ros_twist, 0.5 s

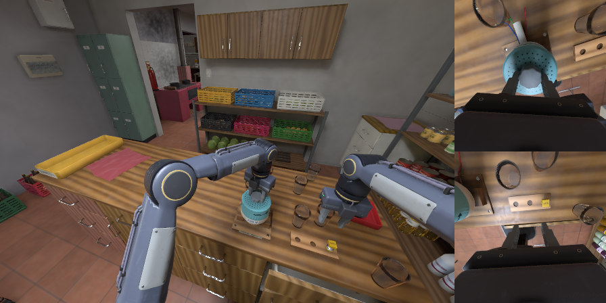R 400 -289 205, 0 0 -100, -18 -98 0, 46. L 504 -53 171, -1 0 -100, -56 -83 1, 46. Base. Camera 61 10 666, 83 11 -54, 13 -99 0

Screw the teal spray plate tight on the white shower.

right_twist: {linear: {x: 0.000, y: 0.001, z: 0.000}, angular: {x: 0.00, y: 0.00, z: 0.00}}
right_gripper: {position: 0.046}
left_twist: {linear: {x: 0.000, y: 0.000, z: 0.008}, angular: {x: 0.01, y: 0.01, z: 0.08}}
left_gripper: {position: 0.072}
cmd_vel: {linear: {x: 0.000, y: 0.000}, angular: {z: 0.000}}
